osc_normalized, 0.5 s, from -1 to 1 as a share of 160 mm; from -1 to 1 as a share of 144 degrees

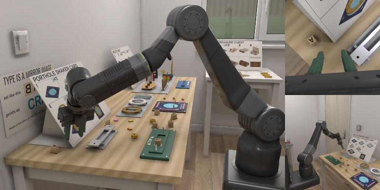R 683 198 71, 32 -24 -92, -59 -81 0, 40. Base. Camera 179 961 452, 30 -92 -26, -95 -31 -1

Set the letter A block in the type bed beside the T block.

[0.263, 0.116, -0.032, 0.009, 0.005, -0.246, 0.28, 0.000, 0.000, 0.000]
